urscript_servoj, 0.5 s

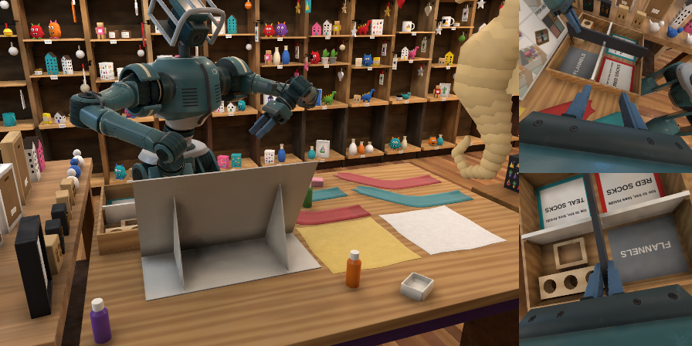R joints 88 58 -101 75 -66 100 -135, 423 -365 110, -45 24 -86, 47 88 -1, 9. L joints 76 30 -68 95 -63 75 -53, 418 -18 238, -30 -69 -66, -92 40 0, 50. Torso joints 345. Base. Camera 1345 -959 560, -66 68 -33, 72 70 -1
servoj([1.5384, 1.0136, -1.7553, 1.3162, -1.1596, 1.7460, -2.3548]) # right
rq_move(233) # right
servoj([1.3230, 0.5267, -1.1863, 1.6510, -1.0960, 1.3055, -0.9223]) # left
rq_move(139) # left
set_torso([0.345])
set_base([0.000, 0.000, 0.0000])

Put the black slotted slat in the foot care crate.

servoj([1.5248, 1.0082, -1.7567, 1.3060, -1.1603, 1.7374, -2.3632]) # right
rq_move(254) # right
